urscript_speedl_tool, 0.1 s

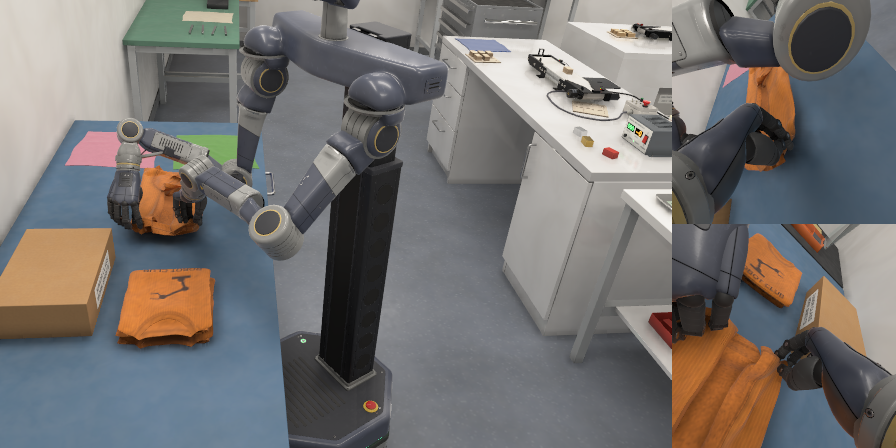R -469 867 1372, -1 100 2, 7 2 -100, 0, tips 16 49 121, 30 55 125, 4 57 126, -13 50 122, -28 53 110. L -308 868 1394, 0 100 1, 40 1 -92, 0, tips 12 -56 117, 21 -43 120, 2 -60 126, -13 -51 122, -28 -53 109. Base. Camera 1727, 4 52 85, 100 -7 0

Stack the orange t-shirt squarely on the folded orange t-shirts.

speedl(in_tool([0.084, 0.091, -0.109, 0.17, 0.01, 0.00]), a=5) # right
rq_move(255) # right
set_thumb([0.000, 0.000, 0.000]) # right
set_index([0.000, 0.000, 0.000]) # right
set_middle([0.000, 0.000, 0.000]) # right
set_ring([0.000, 0.000, 0.000]) # right
set_little([0.000, 0.000, 0.000]) # right
speedl(in_tool([0.051, 0.114, -0.109, 0.15, 0.02, 0.00]), a=5) # left
rq_move(255) # left
set_thumb([0.000, 0.000, 0.000]) # left
set_index([0.000, 0.000, 0.000]) # left
set_middle([0.000, 0.000, 0.000]) # left
set_ring([0.000, 0.000, 0.000]) # left
set_little([0.000, 0.000, 0.000]) # left
set_base([0.000, 0.000, 0.00])
